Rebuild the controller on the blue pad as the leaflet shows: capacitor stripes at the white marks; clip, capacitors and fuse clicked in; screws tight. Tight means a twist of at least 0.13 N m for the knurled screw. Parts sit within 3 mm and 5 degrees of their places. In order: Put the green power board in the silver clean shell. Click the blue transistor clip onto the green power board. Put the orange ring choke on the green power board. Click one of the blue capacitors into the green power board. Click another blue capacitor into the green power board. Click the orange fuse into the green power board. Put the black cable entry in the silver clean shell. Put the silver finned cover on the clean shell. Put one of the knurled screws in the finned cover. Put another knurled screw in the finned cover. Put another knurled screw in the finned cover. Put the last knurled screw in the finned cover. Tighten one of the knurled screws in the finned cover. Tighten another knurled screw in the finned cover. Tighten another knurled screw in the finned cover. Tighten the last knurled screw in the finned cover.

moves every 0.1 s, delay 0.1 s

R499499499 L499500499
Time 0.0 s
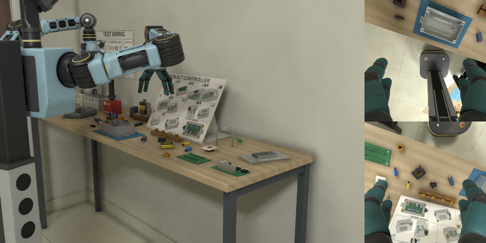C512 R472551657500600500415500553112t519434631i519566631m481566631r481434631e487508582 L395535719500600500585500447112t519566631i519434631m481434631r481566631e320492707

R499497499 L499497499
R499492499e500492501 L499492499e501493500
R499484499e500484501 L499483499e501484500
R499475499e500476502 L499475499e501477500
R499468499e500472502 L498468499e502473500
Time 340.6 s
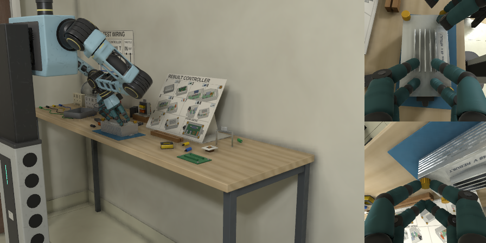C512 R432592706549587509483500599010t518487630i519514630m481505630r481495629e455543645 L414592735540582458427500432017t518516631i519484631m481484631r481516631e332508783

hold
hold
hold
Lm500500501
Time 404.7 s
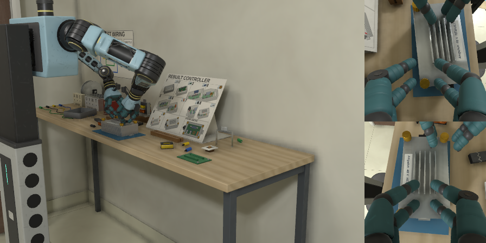C512 R431592718460582541571499570016t519484631i519516631m481516631r481483631e469526624 L419591744531587461422500438027t518521631i519478631m481477631r481523631e341500782

Re499503501 L500492501504454507500e497497501
Re499502501 L501495502505446512500e500514500
Rm500499500 L501499505505438517500
Rr500494502 L500501506503432521500
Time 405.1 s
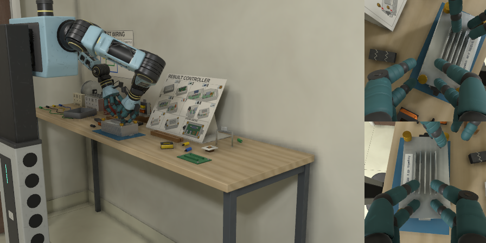C512 R431592718460582541571499570016t519484631i519516631m481516631r481483631e469525624 L419588745537591482461498408027t518521631i519478631m481477631r481523631e341497783

Rm500499500 L498502505500429523500
L497502502494428523500
Rm500499500 L496501499489428523500e527510489
L496500497484428520500
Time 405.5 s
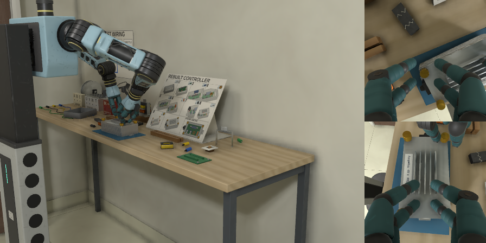C512 R431592718460582541571499570016t519484631i519516631m481516631r481483631e469525624 L418589748517598505539498408027t518521631i519478631m481477631r481523631e349502780

L497500496481429517500
L499499495478430511500
Rm500499500 L500498496476430507500
Rr500495503 L501497497475430501500
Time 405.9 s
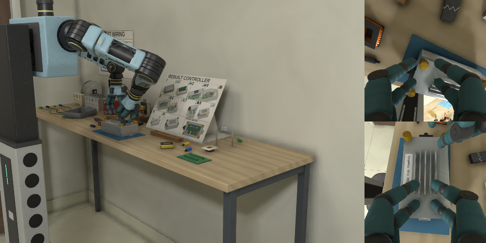C512 R431592718460582541571500570016t519484631i519516631m481516631r481483631e469525624 L417589746498600492590499457027t518521631i519478631m481477631r481523631e352506778

L503497499475429496500
L504500500478429492500e451509509
L504504502482428489500
L503508502488436490500
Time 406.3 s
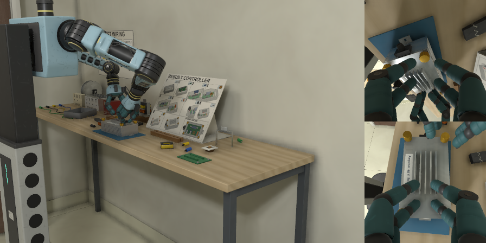C512 R431592718460582541571500570016t519484631i519516631m481517631r481484631e469525624 L418588745519593467588499547027t518521631i519478631m481477631r481523631e339511781

L502510501493448493500
Rm500498499r500494502 L502509499497465496500
hold
Rm500497499
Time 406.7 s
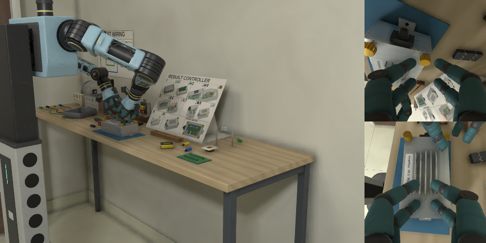C512 R431592718460582541571500570016t519484631i519516631m481517631r481484631e469525624 L420591746543588478546500589027t518521631i519478631m481477631r481523631e330514782

L500500500500498499500
Rm500498500
hold
Lt500495500i500505500m500505500r500496500
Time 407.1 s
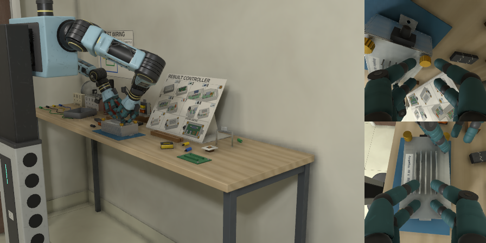C512 R431592718460582541571500570016t519484631i519516631m481516630r481484631e469525624 L420592746547587482536500593027t518521631i519479631m481477631r481523631e329515782

Rm500498501r500494503
Lt500495500i500505500m500505500r500496500
Rm500499501 Lt500495500i500505500m500505500r500496500
Rr500494503 Lt500495500i500505500m500505500r500496500
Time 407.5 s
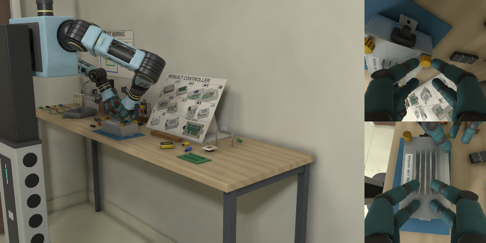C512 R431592718460582541571500570016t519484631i519516631m481515631r481484631e469525624 L420592746547587482537500593017t518516631i519483631m481482631r481519631e329515782

Lt500499500i500506500m500505500r500496500
Li500500499m500505500r500496500
Lt500500499i500500499m500505500r500496500
Lm500505500r500496500
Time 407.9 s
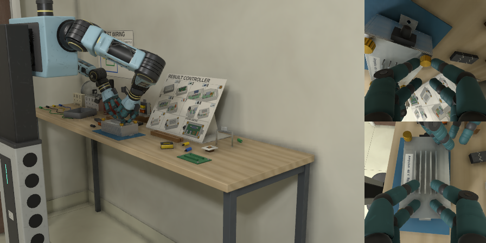C512 R431592718460582541571500570016t519484631i519516631m481515631r481484631e469525624 L420592746547587482537500593016t518516632i519484632m481488631r481514631e329515782

Lm500505500r500496500
Rm500500501 Lm500505500r500496500
Rm500501500 Lm500505500r500496500
Lt500498499i500503499m500502499r500498499
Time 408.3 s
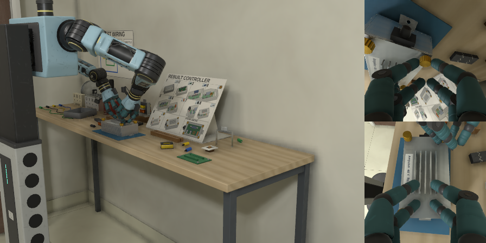C512 R431592718460582541571500570016t519484631i519516631m481515631r481484631e469525624 L420592746547587482537500593016t518516631i519484631m481493631r481510631e329515782

Lt500487495i500519492m500517491r500483492
Lt500482492i500527487m500524485r500476486
Lt500485493i500523489m500520488r500480489
L500500500500501500500t500484493i500523488m500520487r500480488
L500500500500503500500i500524488m500521487r500479488
L499501499500510500500t500484493i500525487m500522486r500478487
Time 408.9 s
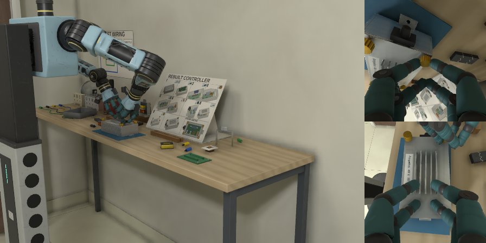C512 R431592718460582541571500570016t519484631i519516631m481516631r481484631e469525624 L420592746547587482537500593012t518514630i519486631m481496630r481507630e329515782

L498501498500525501500t500483492i500526486r500477486
L497501498500540501500t500482491i500527485m500524484r500476485
L497501498500551501500t500479489i500531482m500528480r500472481
Rr500493502 L496501498500556500500t500476487i500535478m500531476r500469477
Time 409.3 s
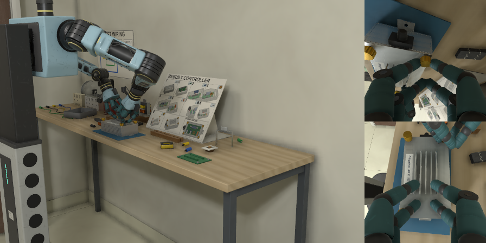C512 R431592718460582541571500570016t519484631i519516631m481516631r481485631e469525624 L420592745540587472557500582011t518514630i519486630m481497630r481507630e331513782

Rr500492502 L496501498499558499500t501474485i500538474m500534472r500465473
Rm500500501 L496500499499556499500t501471483i500541469m500537467r500463469
L496500500499550499500
Rm500501501 L497500500499539500500
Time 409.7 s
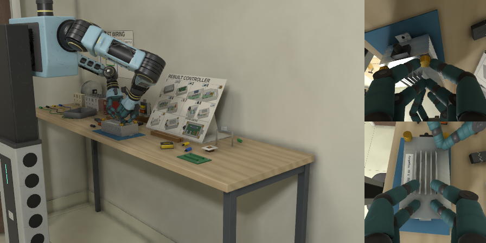C512 R431592718460582541571500570016t519484631i519516631m481516631r481484631e469525624 L418592744515587453595500531011t519513630i519486630m481497630r481506629e340515780

Rr500493503 L498500501500525500500
hold
hold
Rm500502501
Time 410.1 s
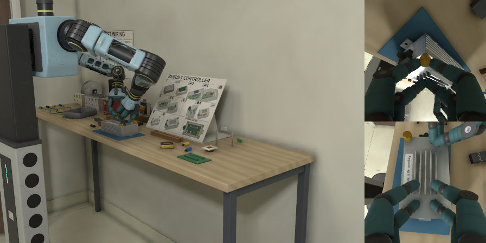C512 R431592718460582541571500570016t519484631i519516631m481515631r481484631e469525624 L417592743498587450600500497010t519513630i519486630m481497630r481506629e347516778

hold
hold
L499500501500505500500
L499500501500513500500
Rm500502501 L499500501500514500500
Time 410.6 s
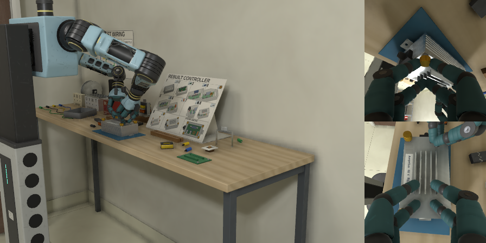C512 R431592718460582541571500570016t519484631i519516631m481515631r481484631e469525624 L417592743497587450600500495010t519513630i519486630m481497630r481506629e348516778

hold
hold
Rm500503501
hold
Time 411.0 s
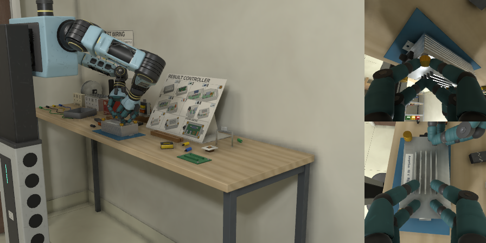C512 R431592718460582541571500570016t519484631i519516631m481515631r481484631e469525624 L416592743491586451598500482010t519513630i519486630m481497630r481506629e350517776

Rm500503502
L500500501500503500500
Rr500492504 L499500501500509500500
L499500501500514500500
L499500501500512500500t499472484i501542468
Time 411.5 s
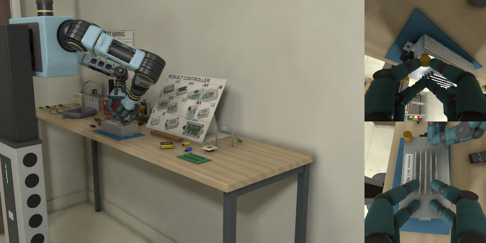C512 R431592718460582541571500570016t519484631i519516631m481515631r481484631e469525624 L416592743489586451598500479010t519513630i519486630m481497630r481506629e351517776

Rr500492503
Rm500503501
hold
hold
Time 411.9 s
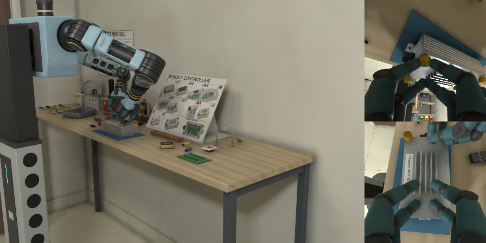C512 R431592718460582541571500570016t519484631i519516631m481516631r481484632e469525624 L416592744484586452595500469010t518513630i519487630m481497630r481506629e354517775

L500500501501508500500
Rm500504501 L499500501500515500500
Rr500491502 L499500501500514500500
hold
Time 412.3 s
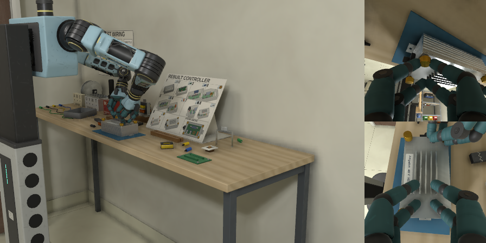C512 R431592718460582541571500570016t519484631i519516631m481516631r481485632e469525624 L416592744482587453594501465010t518513630i519487630m481497630r481506629e355517774

hold
Rm500504501
hold
hold
Rr500491503 L500500501500508499500
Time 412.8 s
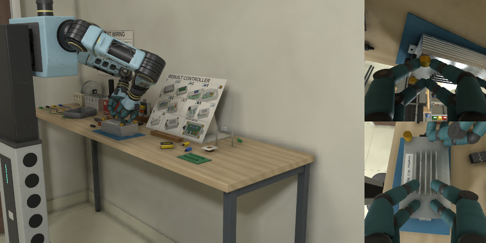C512 R431592718460582541571500570016t519484631i519516631m481516631r481484631e469525624 L415592744477586455590501456010t518513630i519487630m481497630r481506629e357517773

L499500501500514499500
L499500501500514500500
L500500501
hold
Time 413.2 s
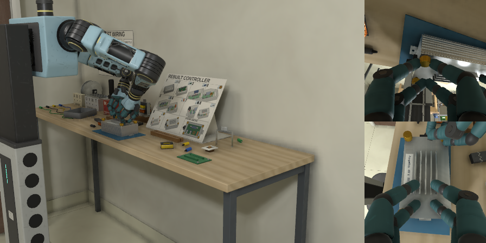C512 R431592718460582541571500570016t519484631i519516631m481516631r481484631e469525624 L415592744473587458584500446010t518513630i519486630m481497630r481506629e359517772

hold
hold
Rm500505502 L500500501500508499500
L500500501500514500500
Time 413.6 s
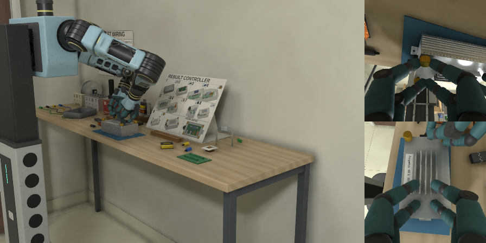C512 R431592718460582541571500570016t519484631i519516631m481516631r481484631e469525624 L415592744471586459583500444010t518513630i519487630m481497630r481506629e360517772

L500500501500514500500
L500500501
Rr500490504
hold
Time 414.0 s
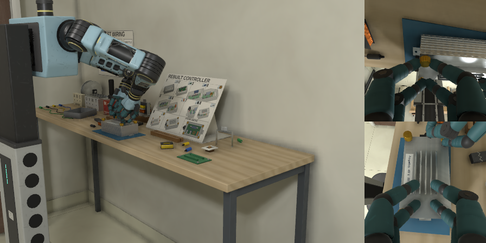C512 R431592718460582541571500570016t519484631i519516631m481516631r481484631e469525624 L414592744466586463575501433010t518513630i519486630m481497630r481506629e362517770

hold
L500500501500508499500
L500500501500514499500
L500500501500514500500
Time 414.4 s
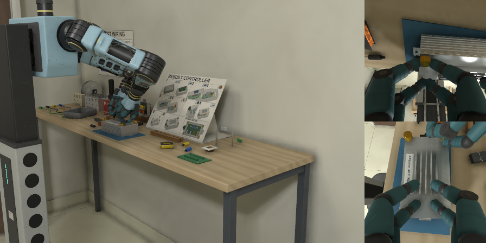C512 R431592718460582541571500570016t519484631i519516631m481516631r481485631e469525624 L414592744465586464573500431010t518513630i519487630m481497630r481506629e363516770

Rr500489503
hold
hold
Rr500489503
